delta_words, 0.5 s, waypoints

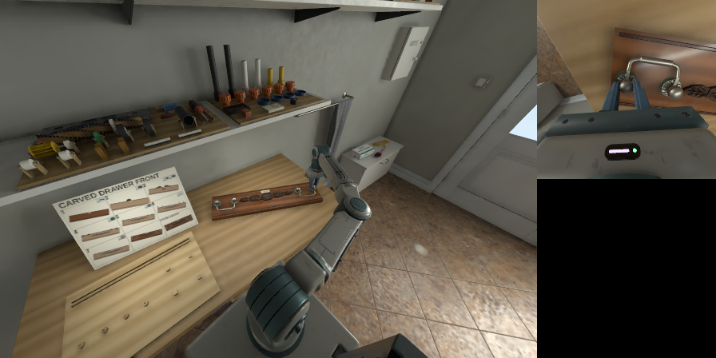R 255 706 736, -1 100 0, -90 -1 -43, 23. Base. Camera 765, 0 67 75, 100 0 0

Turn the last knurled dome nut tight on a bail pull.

R up 1 tipaway 0 open 15 B500500500
